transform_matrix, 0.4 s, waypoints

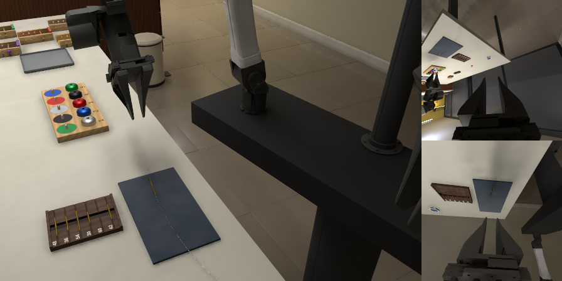R 379 -324 148, 15 62 -77, -97 24 1, 20. L 422 246 319, 58 -49 -65, 68 73 6, 26. Camera 702 325 545, -52 -65 -55, -78 63 0
right matrix: -0.192 -0.970 0.149 0.379 -0.743 0.243 0.623 -0.324 -0.641 0.009 -0.767 0.148; gripper: 0.020
left matrix: -0.441 0.685 0.580 0.422 0.480 0.726 -0.492 0.246 -0.758 0.061 -0.649 0.319; gripper: 0.026

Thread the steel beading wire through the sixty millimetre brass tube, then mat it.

done
